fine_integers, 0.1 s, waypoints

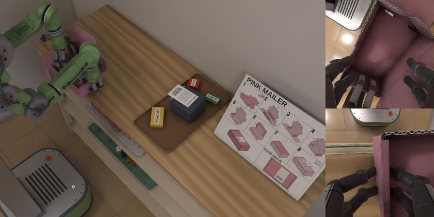R 430 -104 887, 1 19 -98, -1 98 19, 5, tips 18 -11 141, 18 10 142, -18 11 142, -18 -9 140. L 413 24 976, 6 -17 -98, 85 52 -4, 91, tips 18 53 147, 18 -53 147, -18 -53 147, -18 53 147. Base. Camera -74 -1092 2110, 42 43 -80, 71 -70 0
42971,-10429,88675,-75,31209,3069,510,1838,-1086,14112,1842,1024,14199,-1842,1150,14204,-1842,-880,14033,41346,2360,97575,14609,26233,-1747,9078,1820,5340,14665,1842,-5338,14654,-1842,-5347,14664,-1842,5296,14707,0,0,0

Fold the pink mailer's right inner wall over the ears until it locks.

42881,-10474,88656,-385,31417,-16,427,1838,-1157,14067,1842,1055,14169,-1842,1166,14156,-1842,-887,14011,41708,11631,97118,5728,30366,-643,9962,1822,5764,14653,1842,-5836,14633,-1842,-5840,14640,-1842,5767,14688,-1,-13,-9
